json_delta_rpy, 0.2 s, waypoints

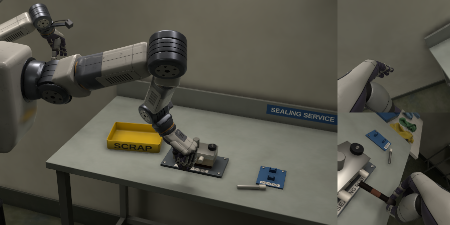R 200 -577 71, 0 0 -100, -18 -98 0, 2, tips 15 35 124, 16 59 125, 7 45 64, -10 41 57, -22 41 52. L 625 -10 251, 0 0 -100, -100 0 0, 96, tips 15 12 123, 21 -106 124, 4 -106 125, -13 -107 122, -28 -104 102. Base. Camera -1049 -684 888, 89 12 -45, 14 -99 3

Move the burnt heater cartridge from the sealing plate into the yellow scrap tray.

{"right": {"position": {"x": 3.2, "y": 6.3, "z": 41.0}, "rotation": {"roll": 0.0, "pitch": 0.0, "yaw": 1.0}, "grip": 0.00, "thumb": {"thumb_x": 3.1, "thumb_y": 26.1, "thumb_z": -11.0}, "index": {"index_x": 5.2, "index_y": -25.3, "index_z": -12.0}, "middle": {"middle_x": 0.0, "middle_y": 0.8, "middle_z": -2.1}, "ring": {"ring_x": -0.9, "ring_y": 0.7, "ring_z": -0.6}, "little": {"little_x": 0.4, "little_y": -0.1, "little_z": 0.2}}, "left": {"position": {"x": 0.1, "y": 0.4, "z": 0.0}}, "base": {"forward": 0.0, "left": -0.1, "turn_left": 0.0}}
